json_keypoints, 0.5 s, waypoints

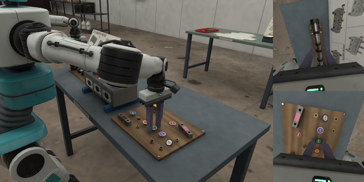R 362 -438 21, 0 0 -100, -99 15 0, 35. L 494 345 85, 0 0 -100, 99 -15 0, 45. Base. Camera -178 -865 504, 65 63 -43, 70 -71 1
{"right": {"points": [362.3, -437.8, 140.7, 389.5, -442.1, 20.7, 335.2, -434.0, 20.7]}, "left": {"points": [493.9, 345.7, 204.6, 526.4, 340.6, 84.6, 461.6, 350.1, 84.5]}, "base": [0.0, 0.0, 0.000]}

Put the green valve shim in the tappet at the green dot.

{"right": {"points": [361.9, -437.5, 140.8, 371.9, -439.2, 20.8, 352.1, -436.3, 20.7]}}
